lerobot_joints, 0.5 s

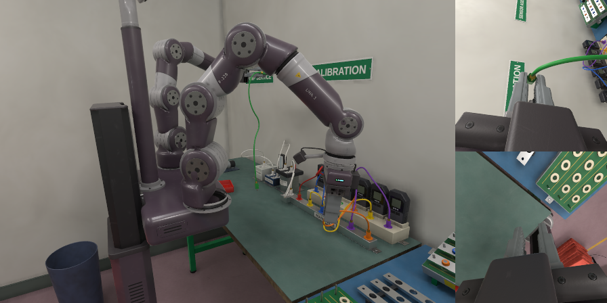R joints 39 2 30 104 0 49 1, 304 -388 215, -7 6 -100, -65 -76 0, 23. L joints 26 -5 6 107 -96 -84 -16, 434 123 569, 50 -86 -14, -9 11 -99, 13. Torso joints 712. Base. Camera -149 -815 533, 39 89 -25, 91 -42 -5
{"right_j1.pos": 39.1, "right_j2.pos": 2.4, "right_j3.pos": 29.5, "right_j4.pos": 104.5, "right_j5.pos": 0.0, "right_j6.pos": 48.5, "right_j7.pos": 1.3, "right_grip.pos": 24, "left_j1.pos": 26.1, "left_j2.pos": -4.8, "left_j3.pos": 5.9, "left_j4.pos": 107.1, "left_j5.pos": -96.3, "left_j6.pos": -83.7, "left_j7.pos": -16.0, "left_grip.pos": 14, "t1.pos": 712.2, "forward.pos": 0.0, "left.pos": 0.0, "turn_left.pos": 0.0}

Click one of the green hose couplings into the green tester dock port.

{"right_j1.pos": 38.7, "right_j2.pos": 2.0, "right_j3.pos": 29.5, "right_j4.pos": 104.9, "right_j5.pos": 0.0, "right_j6.pos": 48.6, "right_j7.pos": 1.7, "right_grip.pos": 24, "left_j1.pos": 26.7, "left_j2.pos": -4.5, "left_j3.pos": 6.0, "left_j4.pos": 106.9, "left_j5.pos": -96.3, "left_j6.pos": -84.4, "left_j7.pos": -16.1, "left_grip.pos": 0, "t1.pos": 712.2, "forward.pos": -0.1, "left.pos": -45.4, "turn_left.pos": 0.0}
